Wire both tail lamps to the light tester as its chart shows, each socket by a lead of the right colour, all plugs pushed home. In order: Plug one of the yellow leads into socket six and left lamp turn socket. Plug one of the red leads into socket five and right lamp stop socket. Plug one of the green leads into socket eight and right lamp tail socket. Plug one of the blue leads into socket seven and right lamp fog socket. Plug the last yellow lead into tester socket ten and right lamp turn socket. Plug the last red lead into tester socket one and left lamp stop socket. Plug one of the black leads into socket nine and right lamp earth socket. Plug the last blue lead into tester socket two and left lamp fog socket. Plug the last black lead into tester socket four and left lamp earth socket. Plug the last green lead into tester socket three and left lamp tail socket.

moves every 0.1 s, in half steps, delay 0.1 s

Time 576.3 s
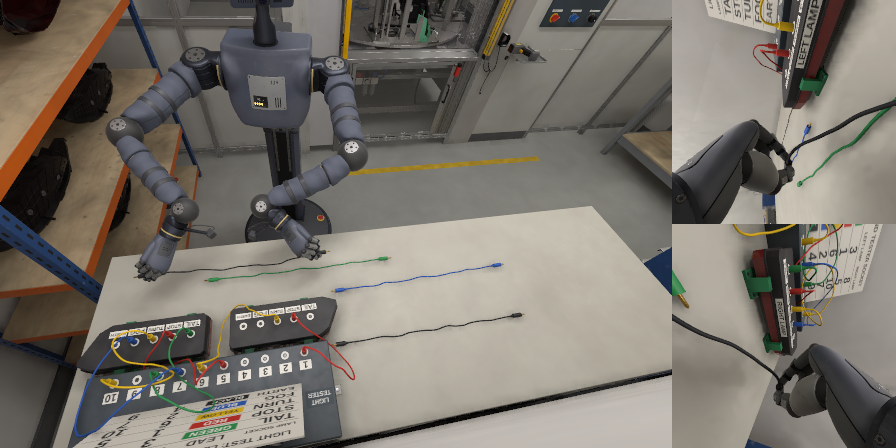C553 R379703350428568485517496402001t514536624i516559626m506545563r490543556l478542552e353647436 L501703374572568514467516593001t515464623i516440625m506455563r490457557l478458551e524649427

R597458500502502489500 L570458494485486507500e560470513
R597458500500502490500 L571460496487486507500e559476517
R597458500500502490500 L571458496485486507500e558476519
R599458502501500487500 L569458496485486507500
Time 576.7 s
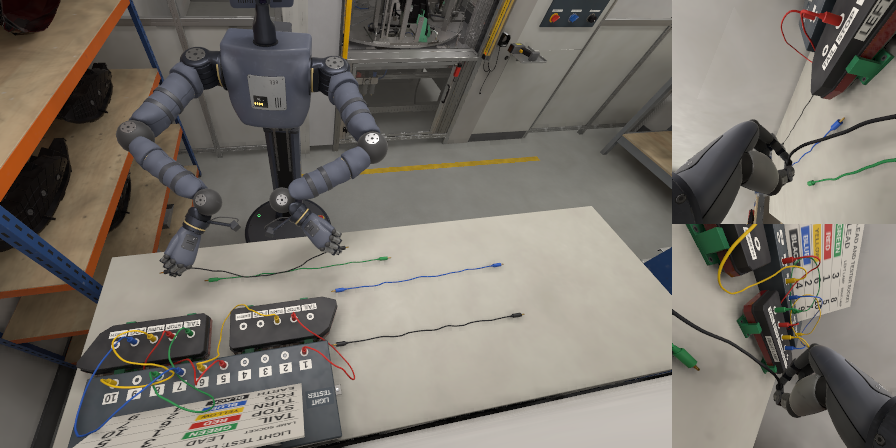C553 R401695350434574486515495401001t514536624i516559626m506545563r490543556l478542552e364645430 L516695373566574513457524587001t515464623i516440625m506455563r490457557l478458551e538643429

R597456500501500487500 L569458496485488507500
R588456500501502485500e558480483 L560456494483486508500
R578452498502502481500 L549450491481484508500
R563446496501502477500 L534446486480482511500
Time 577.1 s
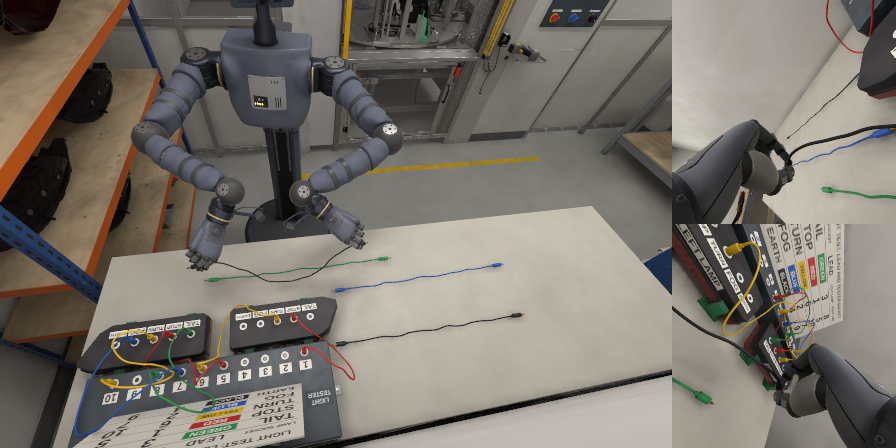C553 R422685350442580487514494401001t514536624i516559626m506545563r490543556l478542552e377642425 L530685371560580510446531578001t515464623i516440625m506455563r490457557l478458551e549639434

R548442495501504471500 L519442483476480512500
R537436493503504467500 L510438481474478512500
R536436494504504464500 L506438480475478514500e497478497
R534438494502504465500 L504440481475478514500e495470495
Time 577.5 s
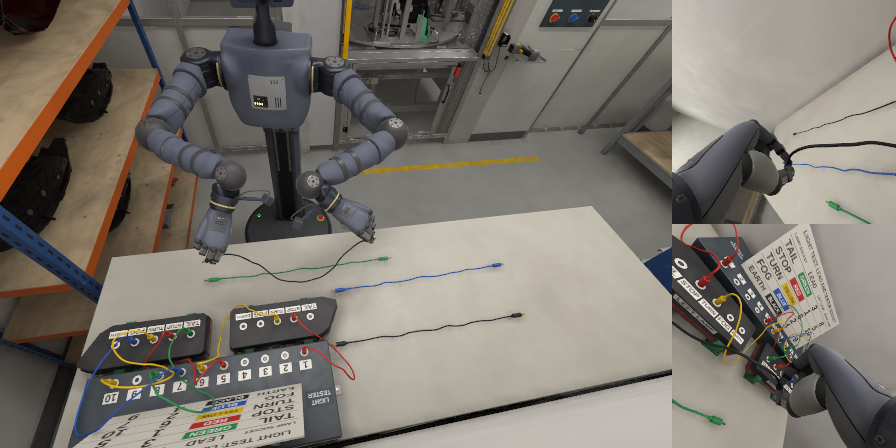C553 R433672349461592490510493401001t514536624i516559626m506545563r490543556l478542552e383637424 L534672367550586503431538562001t515464623i516440625m506455563r490457557l478458551e552635436

R533440492501504467500 L506442482476478512500e495464495
R527452494502502473500 L505450485480482511500e493466497
R518466498502502481500 L502466489485488507500e493474496
R510480500502502489500 L501482494493494504500e495484497
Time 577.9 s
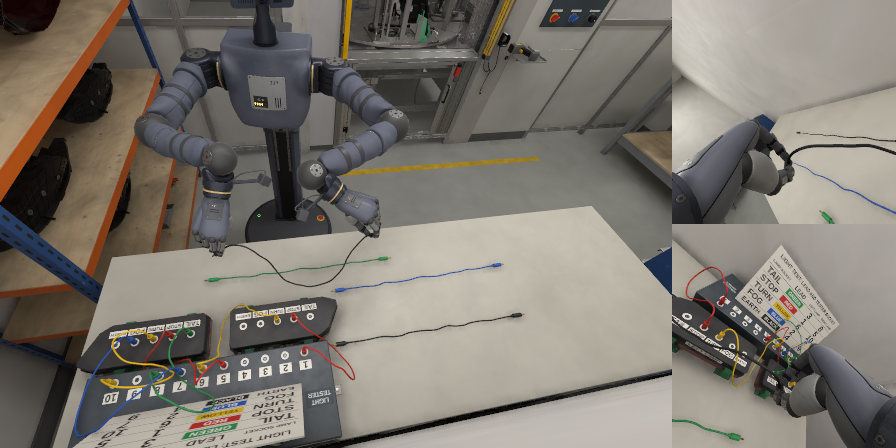C553 R441661348483598492505493400001t514536624i516559626m506545563r490543556l478542552e384634423 L535661363542591495420540545001t515464623i516440625m506455563r490457557l478458551e551628435

L500492498
L500498500498500500500
R500502500
hold
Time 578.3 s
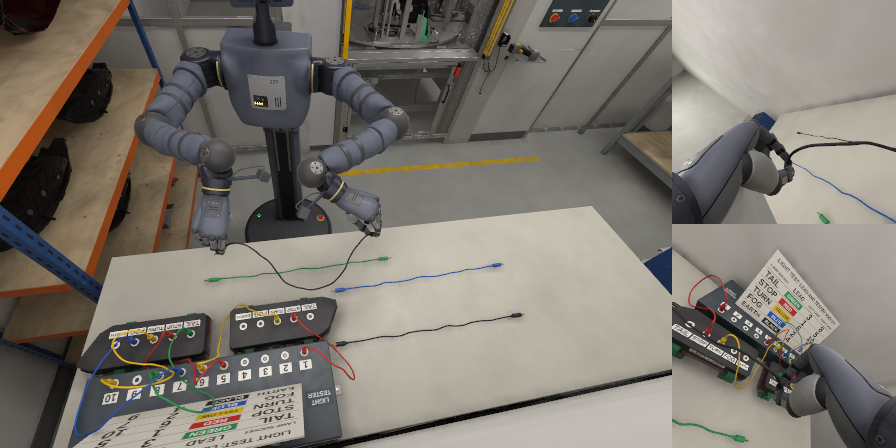C553 R442659348486599493505493400001t514536624i516559626m506545563r490543556l478542552e385633423 L535659362541591494419540542001t515464623i516440625m506455563r490457557l478458551e550626434

hold
hold
B502500497
B507500488
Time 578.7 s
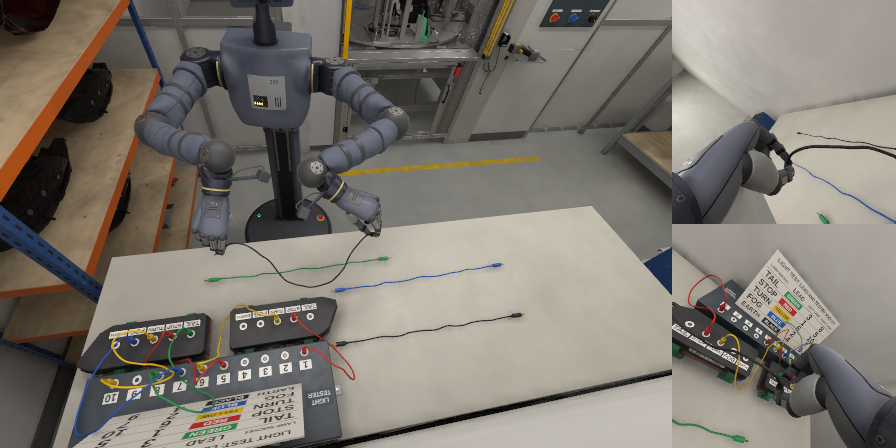C553 R442659347486599493505493400001t514536624i516559626m506545563r490543556l478542552e385633423 L535659362541591494419540542001t515464623i516440625m506455563r490457557l478458551e550626435

B515500473
R495502495 L495502495 B524499457
L492504492502500500500 B531498442
B537497431
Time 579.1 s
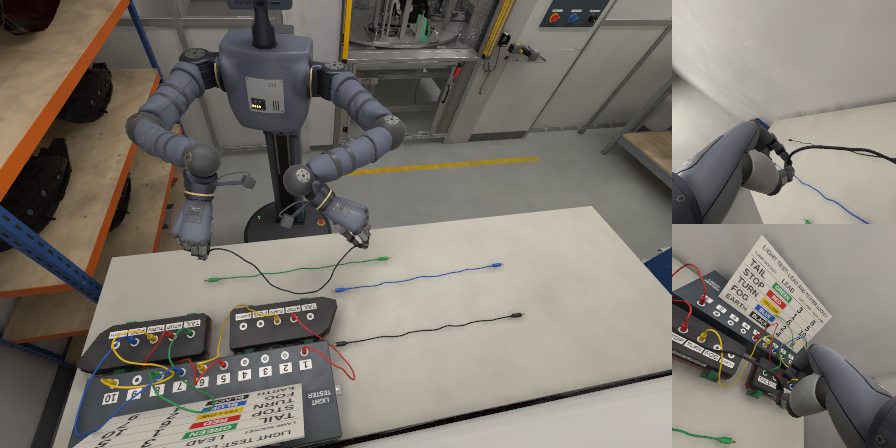C553 R429659341485599493497493400001t514536624i516559626m506545563r490543556l478542552e379633421 L523659349540591490422540548001t515464623i516440625m506455563r490457557l478458551e545626423

R491502498 B542496424
L494498501 B545496420
Rt502509497i501492497 L496498501 B546495419
B546495419
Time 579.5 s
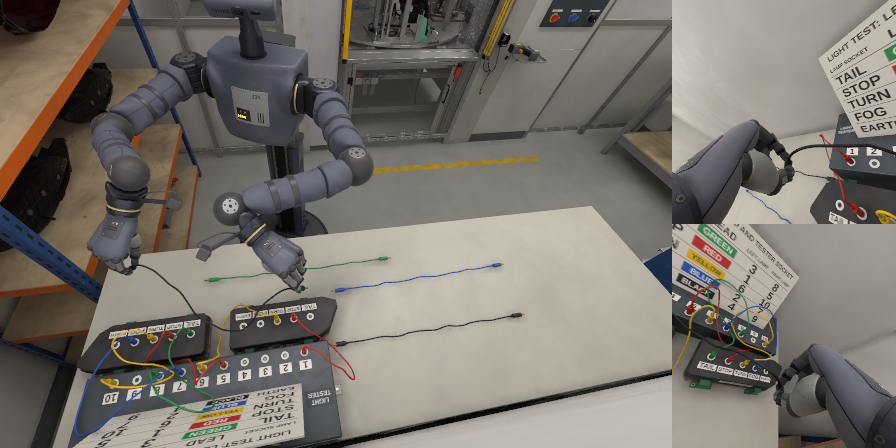C553 R388659331484599497476493403001t514536624i516559626m506545563r490543556l478542552e358633420 L482659319538591483434540564001t515464623i516440625m506455563r490457557l478458551e521626388

B545495424
R499500502 B542496432
B537496441
B531497451
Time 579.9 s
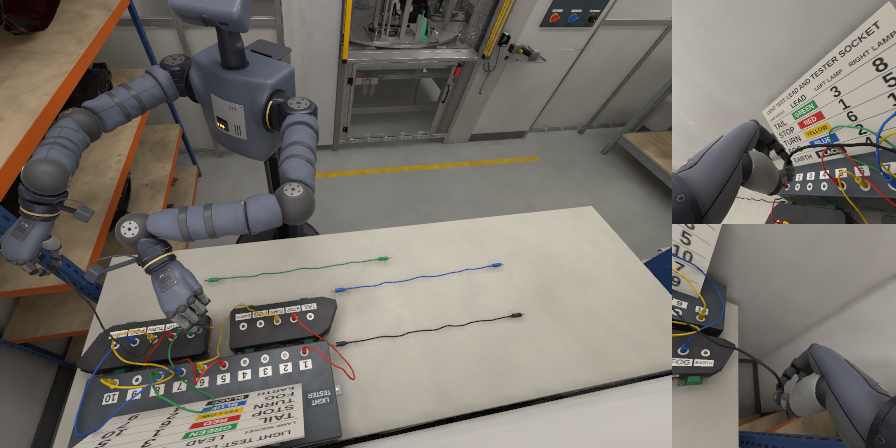C553 R345660331484599501455493411001t514537624i516559626m506545564r490543556l478542552e335633425 L434660298533591475450540577001t515464623i516440625m506455563r490457557l478458551e487626356

R505496503 L507496504 B523497464
R507496503 B515498477
R509494502 B507498491
R511494502 L509498502
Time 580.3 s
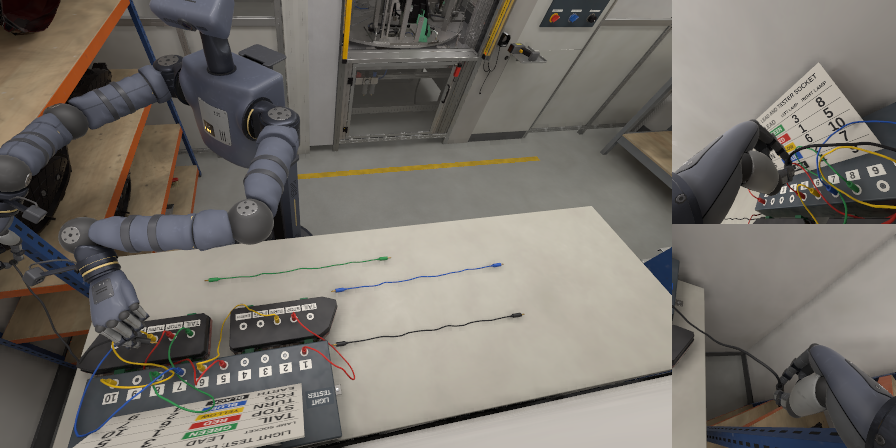C553 R326660334484599502446494416001t514537624i516559626m506545564r490543556l478542552e324633429 L411660292531591472458540582001t515464623i516440625m506455563r490457557l478458551e466626343

L509498502
hold
hold
hold
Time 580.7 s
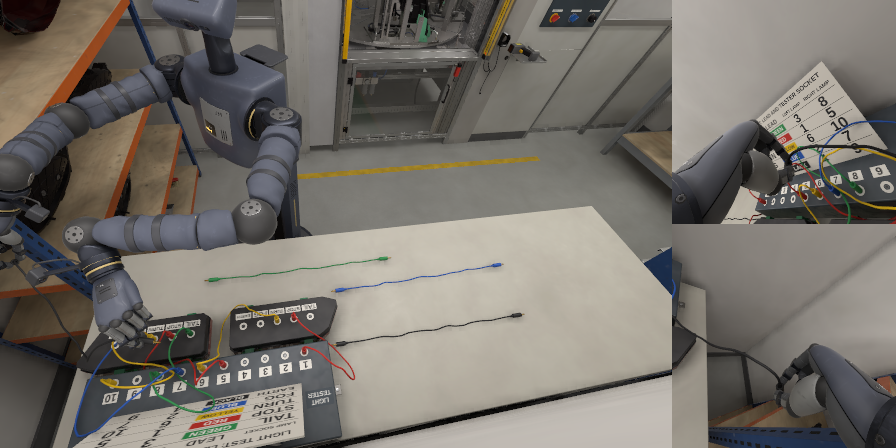C553 R328659333484599502447493416001t514537624i516559626m506545564r490543556l478542552e324633428 L413659292530591471457540581001t515464623i516440625m506455563r490457557l478458551e466626342

hold
hold
hold
R500500500
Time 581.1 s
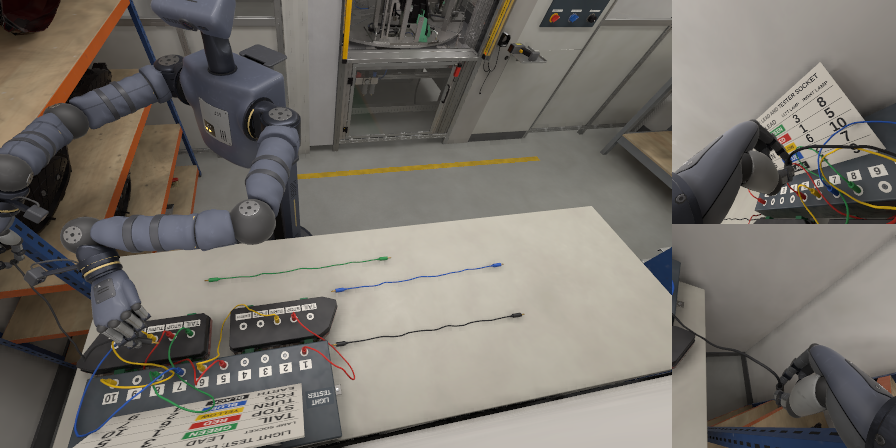C553 R327659334484599502447493416001t514537624i516559626m506545564r490543556l478542552e324633428 L412659292530591471458540581001t515464623i516440625m506455563r490457557l478458551e466626342

B500500500
R500500500
R503500497497500497500 L498502500499496504500
R507502494494502493500 L496502499496492509500e496496501
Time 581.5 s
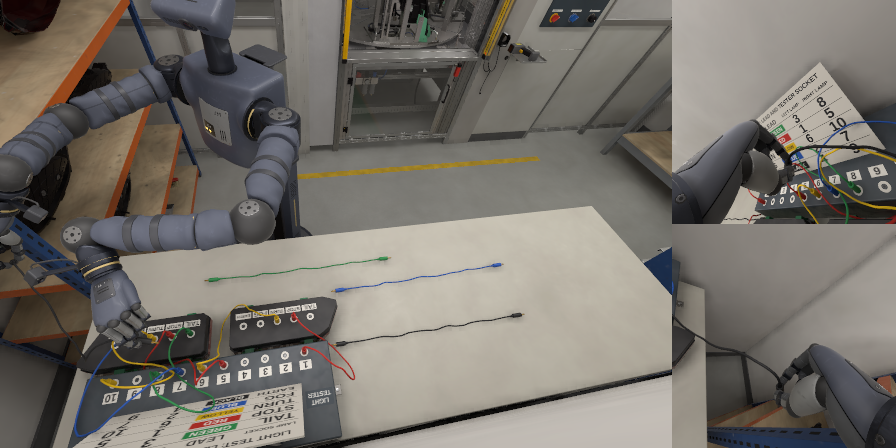C553 R327659333484599502446493416001t514537624i516559626m506545564r490543556l478542552e324633428 L412659292530591471457540581001t515464623i516440625m506455563r490457557l478458551e466626342

R508506490493502487500 L489506498491488514500
R511510485490502482500 L484508500488484521500e486498501
R512512483487504478500 L484510500489480523500e484498502
R512512481486504476500 L483508498487478525500e484502502
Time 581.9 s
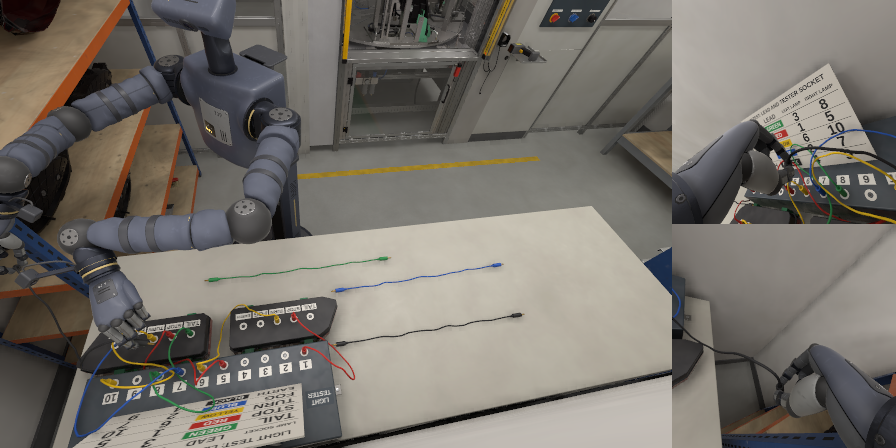C553 R330661330495600495444494417001t514537624i516559626m506545564r490543556l478542552e324635428 L409661292521592468444538573001t515464623i516440625m506455563r490457557l478458551e464626342

R512510481486502476500 L481510498487478525500e482506502
R514512480487502478500 L483512498487478525500e484512502
R514514480487504478500 L484512500487478525500e484516502
R514514480486504476500 L481512498487478525500e484512502
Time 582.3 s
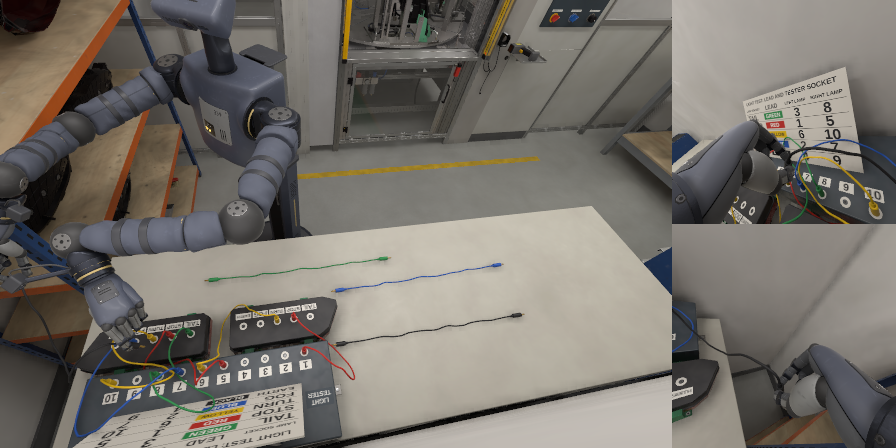C553 R333664325512598485442495419001t514537624i516559626m506545564r490543556l478542552e324640429 L405663291509592462426532559001t515464623i516440625m506455563r490457557l478458551e460627343

R514514480486504476500 L483512498487478525500e484512502
R514510480485504479500 L482510500485478526500
R514512482485502479500 L482512500485480526500
R514512482486502476500 L481512498487480525500
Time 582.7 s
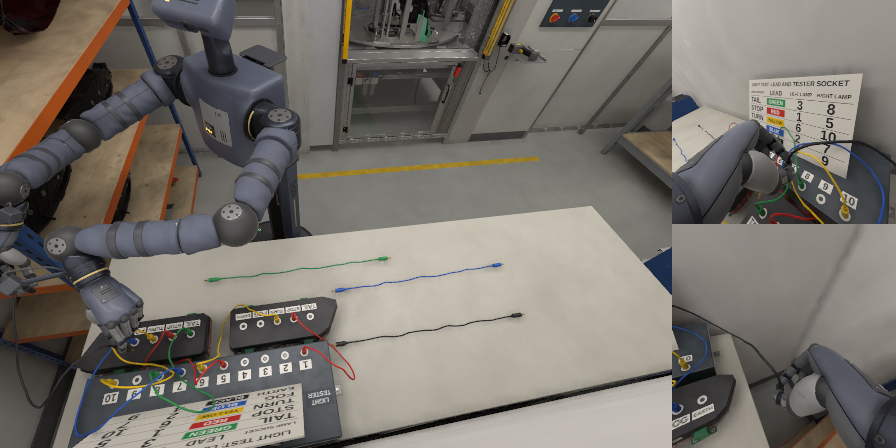C553 R337666320528593474439497421001t514537624i516559626m506545564r490543556l478542552e325646429 L400666291498588453412521542001t515464623i516440625m506455563r490457557l478458551e456630343

R514514480486504476500 L481512498487478525500
R514516480487504478500 L483514498487478525500
R514520480488502482500 L487524495488482521500
R516524480491502486500 L490534490491488516500
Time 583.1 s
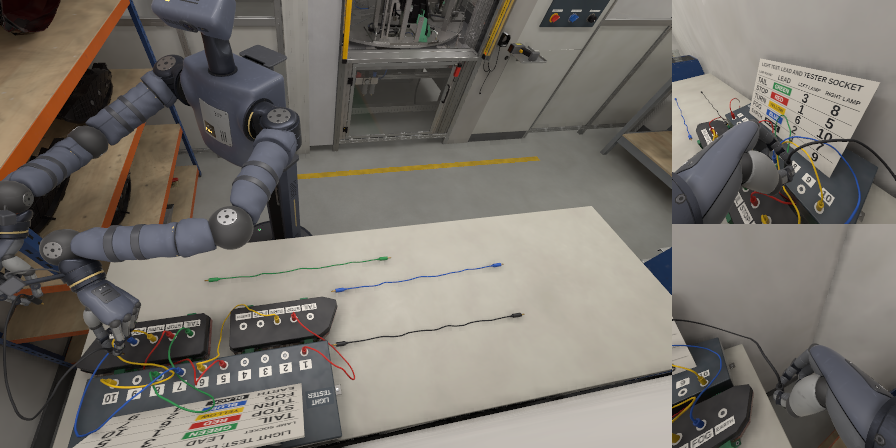C553 R341669316542584465437499423001t514537624i516559626m506545564r490543556l478542552e327652429 L396669290490582444404506526001t515464623i516440625m506455563r490457557l478458551e453635344

R516532482494502491500 L496550484494492512500
R514538482497502497500 L501562477497496507500e495524505
R514540482 L503568477
R515536484 L503566479t500492498
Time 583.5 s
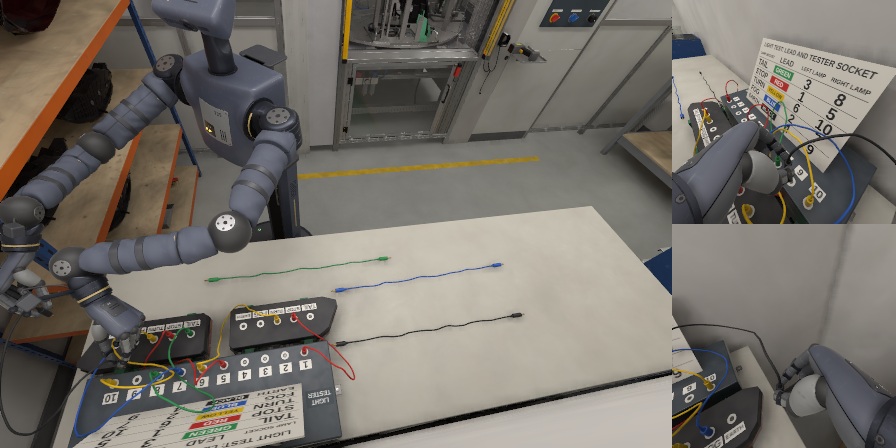C553 R344676311546580461436500423001t514537624i516559626m506545564r490543556l478542552e330656428 L395681285487580441402500521001t515464623i516440625m506455563r490457557l478458551e451641346

R510528491 L505556485t501491497i501507498
R505514495 L504542491t501493498i501506499r500500499
L501526498t501494498i501505499
L498510500i501506498
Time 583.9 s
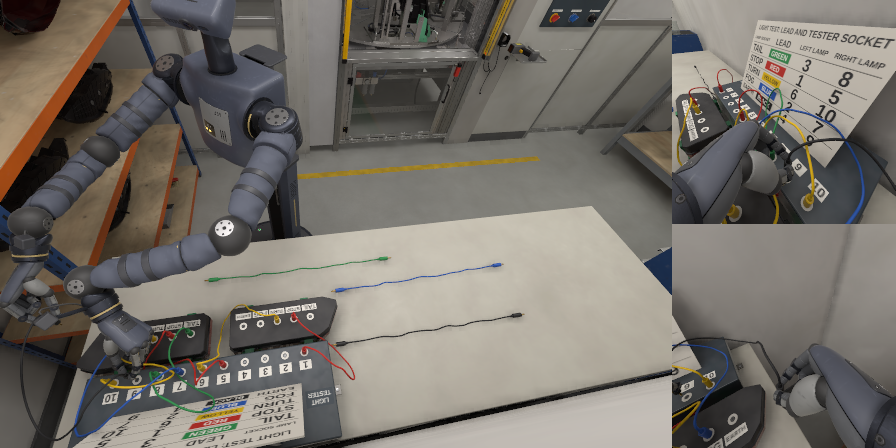C553 R346682309546580461436500423001t514537624i516559626m506545564r490543556l478542552e334658427 L396692282487580441402500521000t514463623i516439625m506455563r490457556l478458551e449646347

hold
R500500500 Li500507498
L502500500
hold
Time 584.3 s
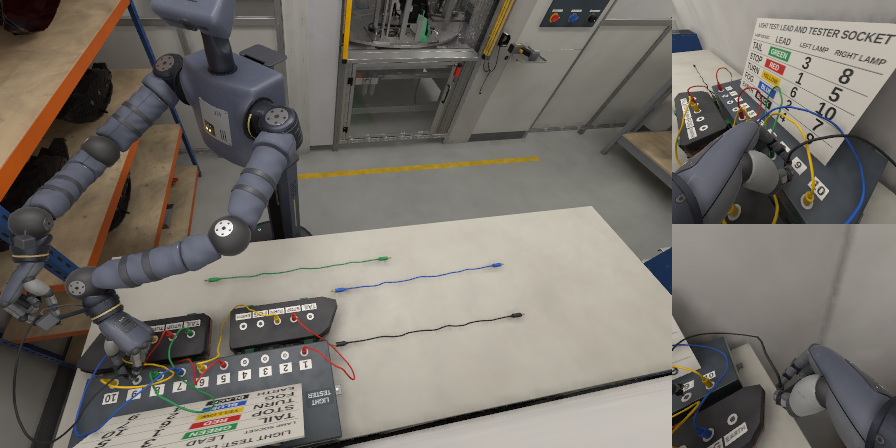C553 R346682309546580461436500424001t514537624i516559626m506545564r490543556l478542552e334658427 L396693282487580441402499521000t514463623i516439625m506455563r490457556l478458551e449647347

hold
hold
hold
hold
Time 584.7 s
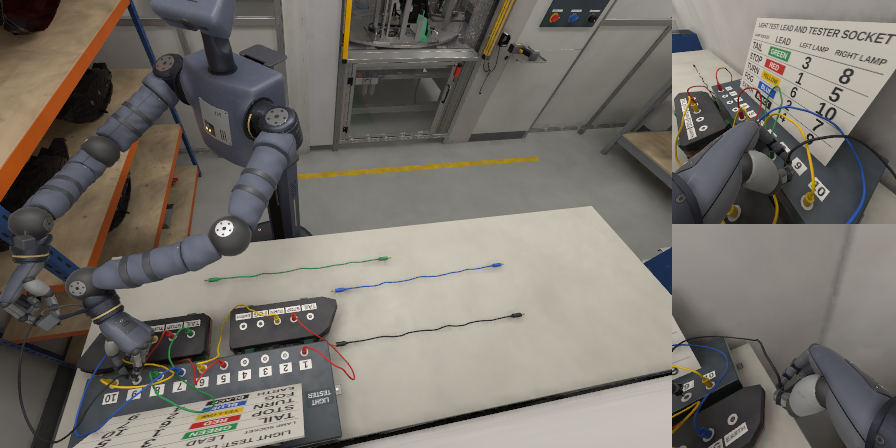C553 R346682309546580461436500424001t514537624i516559626m506545564r490543556l478542552e334658427 L396693282487580441402499521000t514463623i515439625m506455563r490457556l478458551e449647347

L500504502
L500508502
L499510502
L498512500
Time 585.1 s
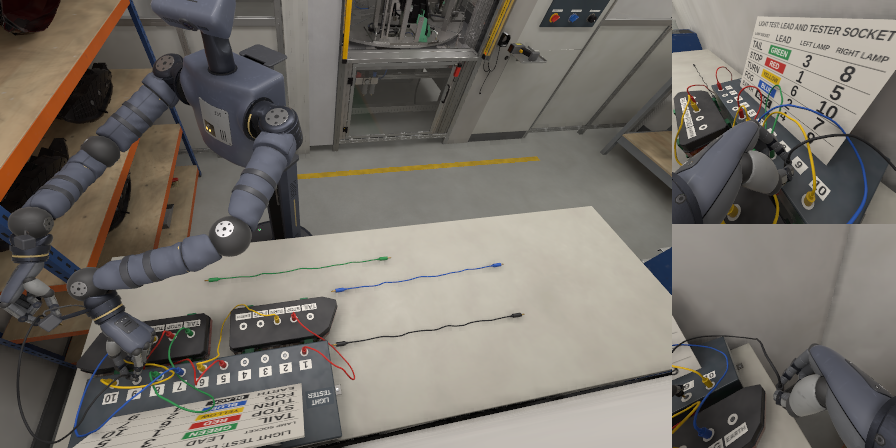C553 R346682309546580461436500424001t514537624i516559626m506545564r490543556l478542552e334658427 L396694282487580441402500521000t514463623i515439625m506455563r490457556l478458551e449648348

L500512500
L500508502
L500504502
Lt500493498i501508498
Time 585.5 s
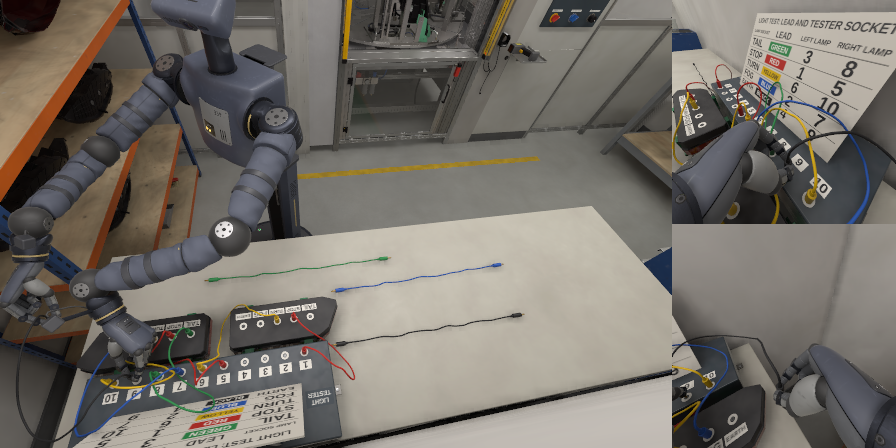C553 R346682309546580461436500423001t514537624i516559626m506545564r490543556l478542552e334658427 L396696283487580441402500521000t515463623i516439625m506455563r490457556l478458551e449649348

Lt501491497i502510497
Lt501489496i502512496
L500504500t501485494i503516494
L500506500t503475488i505526488r500500501l501500500
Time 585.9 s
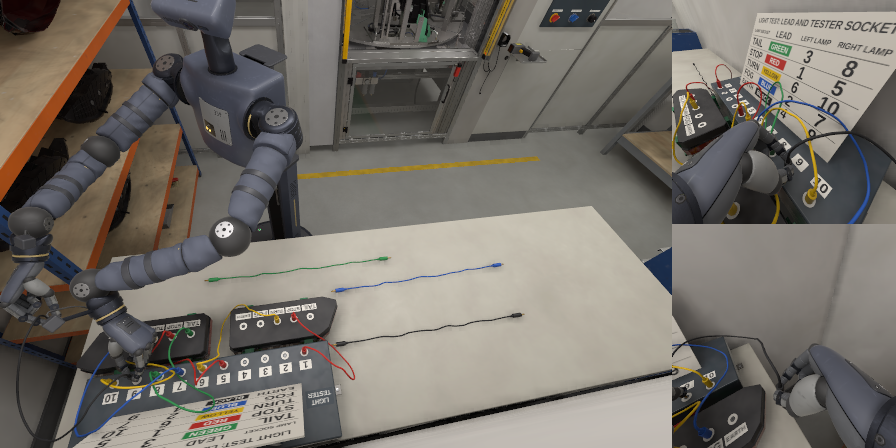C553 R346682309546580461436500424001t514537624i516559626m506545564r490543556l478542552e334658427 L396696283487580441402500521000t515462623i516440625m506455563r490457556l478458551e449649348

L500508500t504469484i506532483
L500510498r499500500
L500512498i507532483r500500499
L500512500
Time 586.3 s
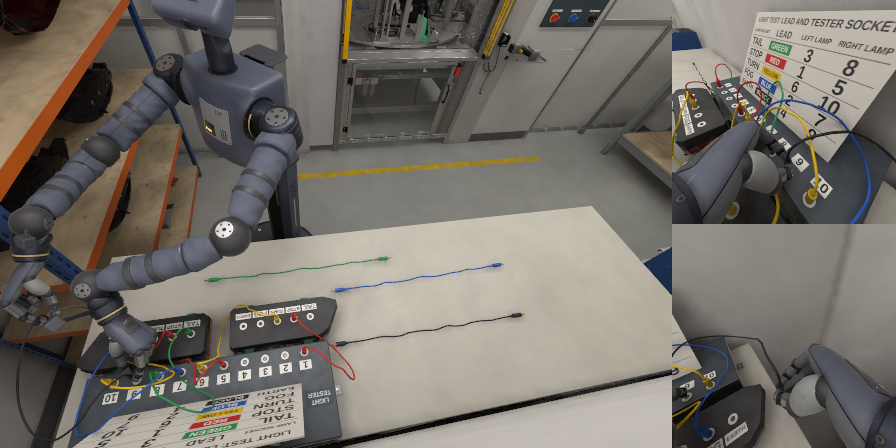C553 R346682309546580461436500424001t514537624i516559626m506545564r490543556l478542552e334658427 L396697282487579441402500521000t515461622i516440625m506455563r490457557l478458551e449649348

hold
hold
L500510498
L500514498
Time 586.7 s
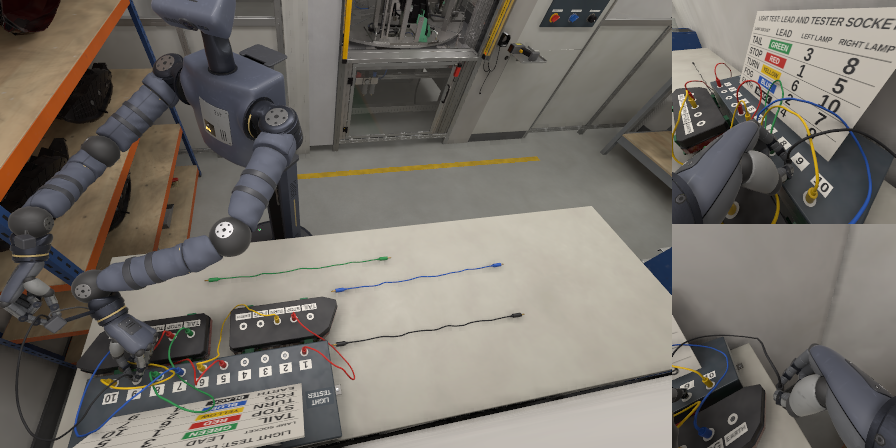C553 R346682309546580461436500424001t514537624i516559626m506545564r490543556l478542552e334658427 L396698283487579441402500521000t515461622i516440625m506455563r490457556l478458551e449650348

L501520498
L501526498
L501532498
L501536498
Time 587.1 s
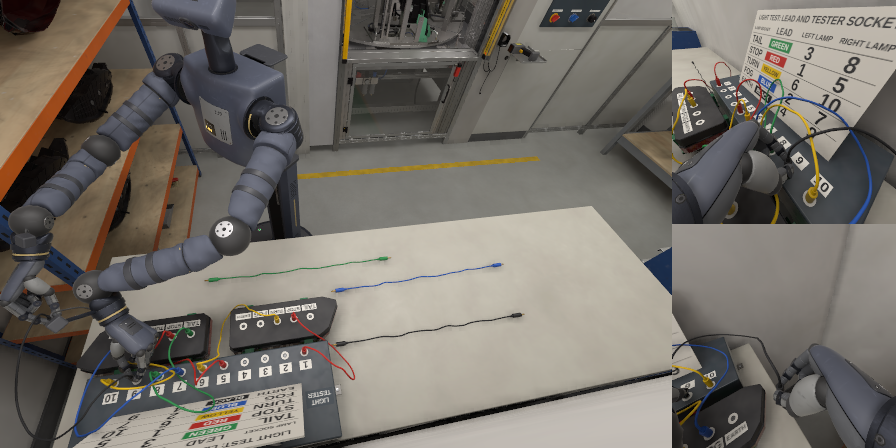C553 R346681310546580461436500424001t514537624i516559626m506545564r490543556l478542552e334658427 L396698282487579440402500521000t516461622i516440625m506455563r490457556l478458551e448650348

L500538498e493508504
L501538496
L501532496504500499500
hold
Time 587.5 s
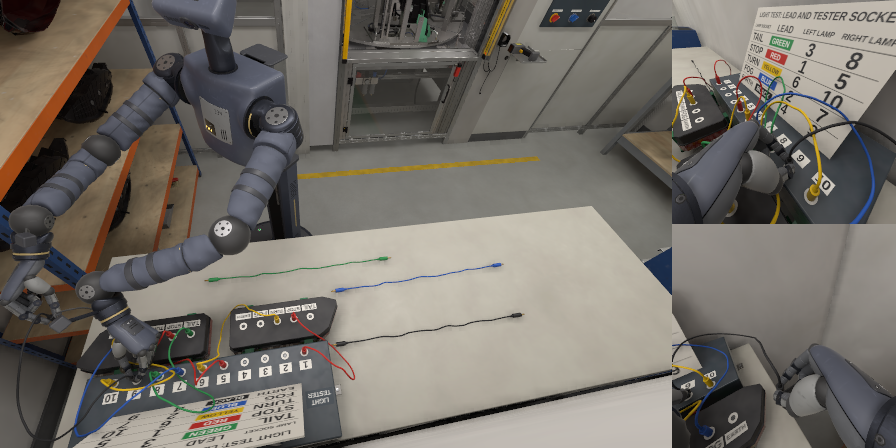C553 R346681310546580461436500424001t514537624i516559626m506545564r490543556l478542552e334658427 L396700283487578439402500521000t518462623i516441624m506455563r490457556l478458551e448650349

hold
L501524496
L501518496504500499500t501477490i505525489
L500508498502500500500t500492497i501509497
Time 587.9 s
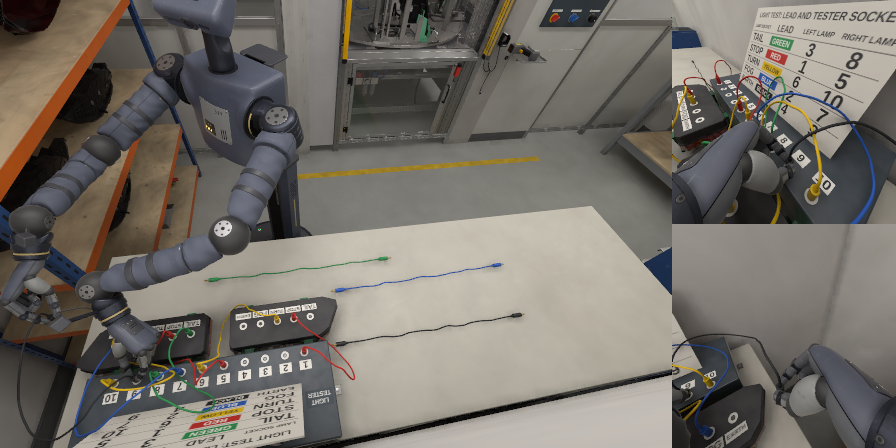C553 R346681310546580461436500424001t514537624i516559626m506545564r490543556l478542552e334658427 L396700283487579440402500521000t518462623i516441624m506455563r490457556l478458551e448651349

L500500500500500500500t500501500i500499500
L500496500t500501500i500499500
L500492500
L501484504
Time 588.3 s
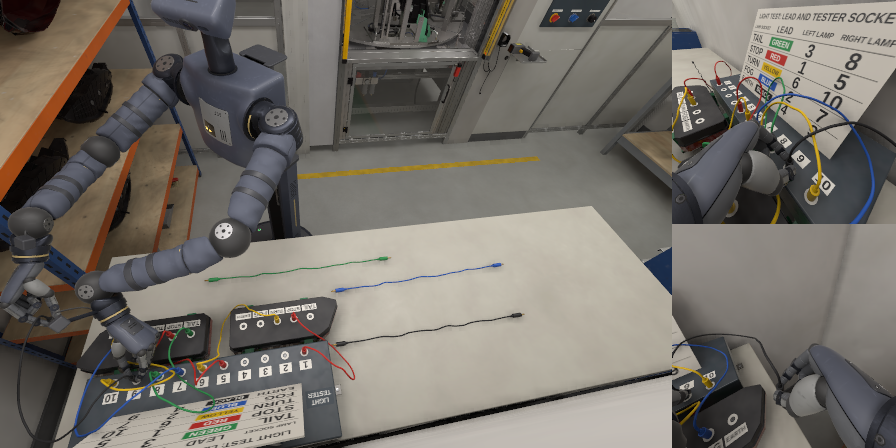C553 R346682309546580461436500423001t514537624i516559626m506545564r490543556l478542552e334658427 L396699283487579440402500521002t518464623i516439625m506455563r490457556l478458551e448650348

L502476510
R506500501 L504462516500502500500
R512502499 L505450521503504495500t499503500m500501503r500501502l500501502
R528506498 L507440523507508488500t498504501m500500504r500500504l500501503e516464488
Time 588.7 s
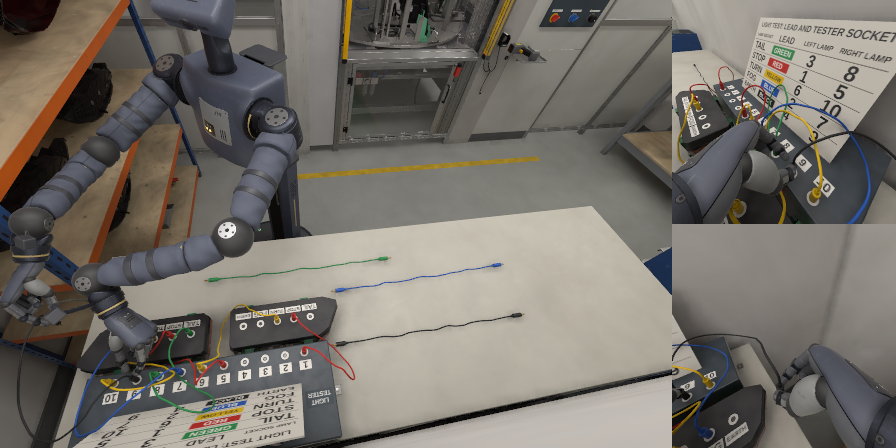C553 R347682309546580461436500424001t514537624i516559626m506545564r490543556l478542552e334658427 L396693285487579440402501522001t518463623i516440625m506455563r490457556l478458551e451648347

R544508496 L507436521510512483500t498504501i500499501m500502505r500501505l501503504e514458489
R558510495 L507432521513518478500m500500507r500501503l501501505e514458491
R564510493 L507432521517520476500m500500505r500503504e513456493
R564512493 L507434523516520474500i499500500m500499504r500502503l500500503e509446494
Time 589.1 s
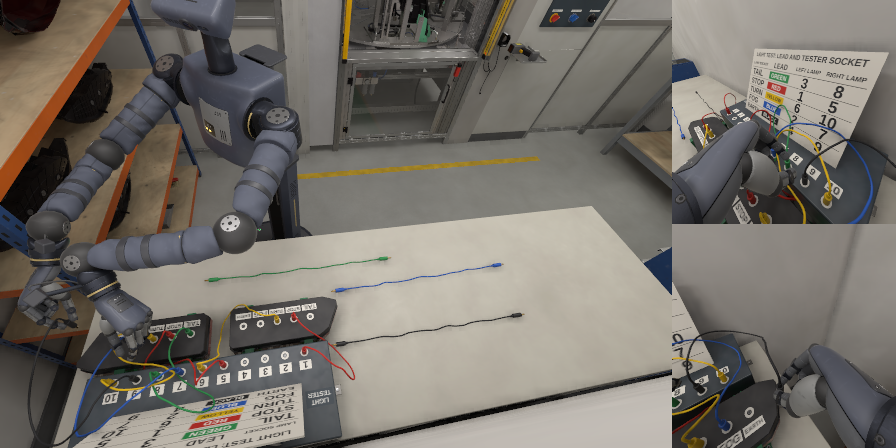C553 R357684308546580461436500424001t514537624i516559626m506545564r490543556l478542552e337659425 L398678291492585448406512533005t516468624i516438626m506457571r490458562l479461557e454640345

R558514493e518496488 L508438527516520474500r500501503e507432494
R547518489e513484485 L512448536518522473500m500500502e510416498
R532522486t500509497i501491497e515482484 L517458545518522473500r500500502l500500501e513414503
R521530485i501491498e515486486 L518468549517520476500e512424506
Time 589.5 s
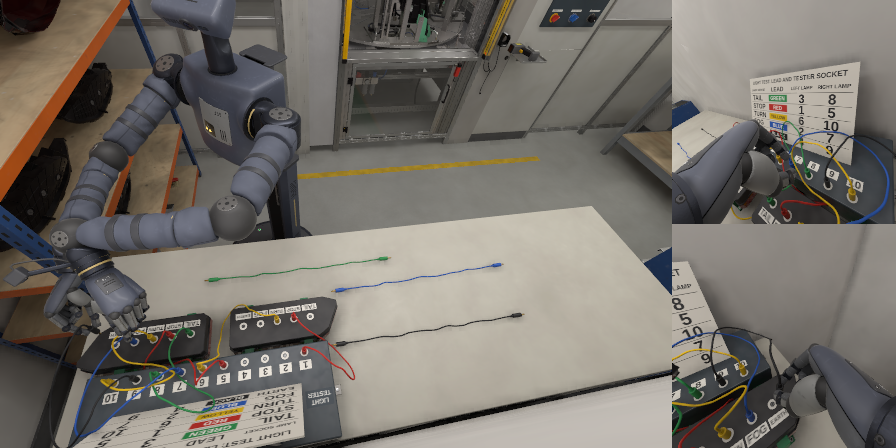C553 R369687306546580461436500423001t514537624i516559626m506545564r490543556l478542552e342658422 L401666298503592460417524550005t516468624i515438626m506456574r490460565l479461559e456625344

R513530485e515488486 L518476549515516478500e508434508
R507532488t501508498e512490489 L515484540512512483500e506454509
R504530493e506490492 L510490524507508488500e503472505
R501522496e503492495 L505496511504504493500e500486502
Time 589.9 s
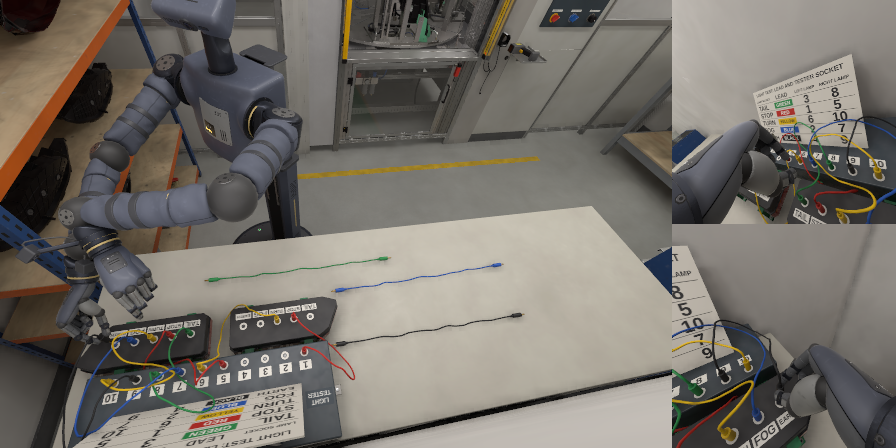C553 R371694303546580461436500423001t513537624i515560626m506545564r490543556l478542552e345656419 L405662308512594468428531562005t516468624i515438626m506456574r490460566l478461560e459611345

R500512500e501496498
R500506500e500498500
hold
hold
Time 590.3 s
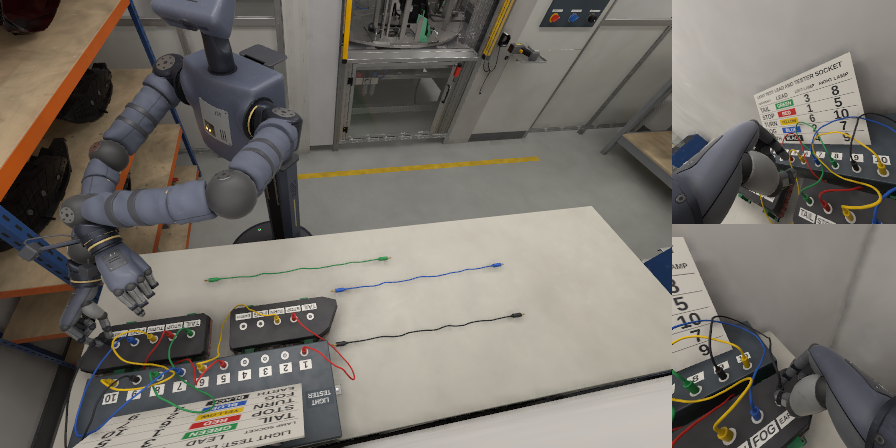C553 R371697302546580461436500423001t513537624i515560626m506545564r490543556l478542552e345654418 L405661309514594469429531563005t516468624i515438626m506456574r490460566l478461560e459609345

hold
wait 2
R500502502
R501506504e496498501
R503512503e498494499
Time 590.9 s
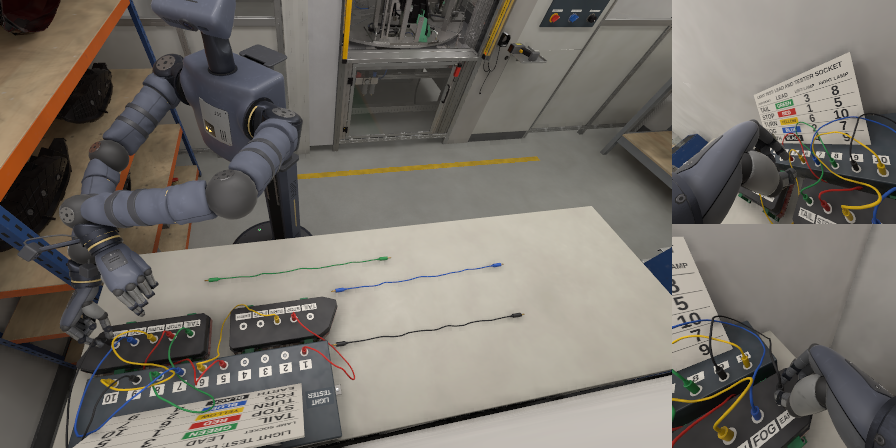C553 R372697302546580461436500423001t513537624i515560626m506545564r490543556l478542552e345655418 L405661309514594469429531563005t516468624i515438626m506456574r490460566l478461560e459609346

R502512501e500494498
R500510500
R500508500
hold
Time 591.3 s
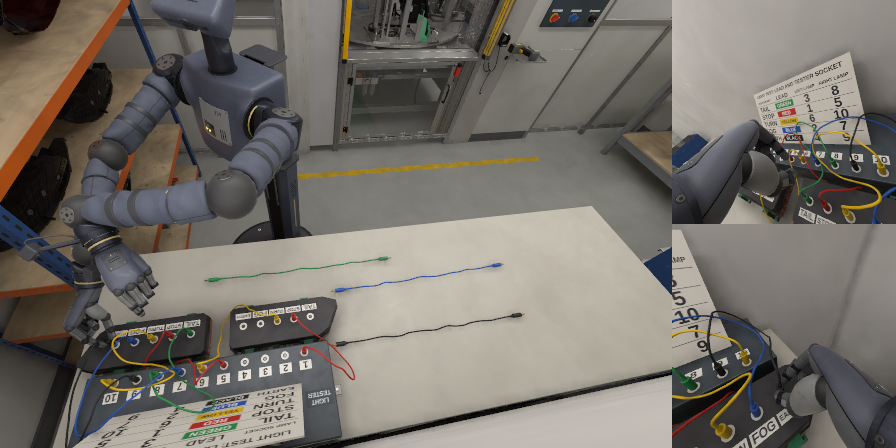C553 R372700303546580461436500424001t513537624i515560626m506545564r490543556l478542552e345654418 L405661309514594469429531563005t516468624i515438626m506456574r490460566l478461560e459609345

hold
Rt503508497
hold
R500502500t503510497i502489497l501500500
